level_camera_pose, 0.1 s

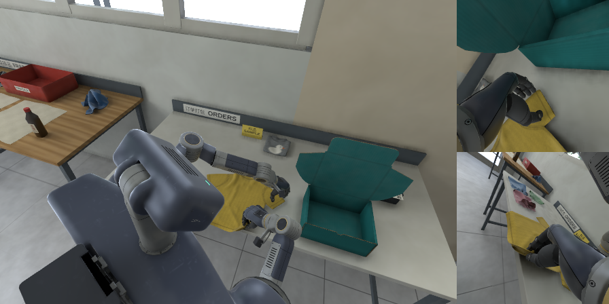R 108 866 532, -17 96 20, -62 -26 74, 0, tips 15 39 125, 22 52 126, 3 49 126, -12 47 122, -28 49 109. L 266 875 680, 0 100 -1, -88 0 -47, 45, tips 15 -17 124, 21 -77 125, 4 -77 125, -12 -78 121, -27 -79 109. Base. Camera 923, 2 66 75, 100 -4 0
R527716383483596520438474574000t500500500i500500500m500500500r500500500l500500500 L567719420500600499412500453045t500500500i500500500m500500500r500500500l500500500 B500500500

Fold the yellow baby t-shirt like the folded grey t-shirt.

R527717383483597520438474574000t501513496i499492497m501496498r500501500l501501500 L566723420500600499412500453045
